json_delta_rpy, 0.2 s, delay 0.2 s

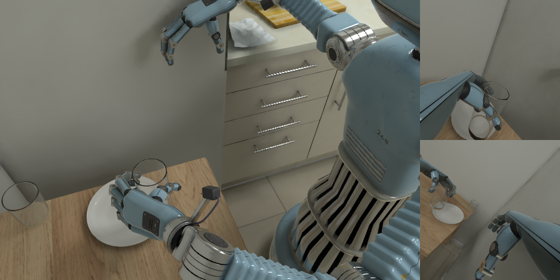R 460 -318 1030, 0 0 -100, 100 0 0, 108, tips 16 23 126, 25 155 127, 7 155 127, -11 156 122, -28 156 103. L 647 -38 926, -48 -70 -53, -83 56 1, 72, tips 16 -41 128, 25 -128 127, 6 -130 127, -11 -128 122, -27 -126 106. Camera 670 378 1502, -23 -63 -74, -94 34 0

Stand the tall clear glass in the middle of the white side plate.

{"right": {"position": {"x": 0.1, "y": 0.1, "z": 0.0}}, "left": {"position": {"x": 23.1, "y": -17.8, "z": -13.2}, "rotation": {"roll": 0.0, "pitch": 0.1, "yaw": 4.2}, "grip": 0.53}}
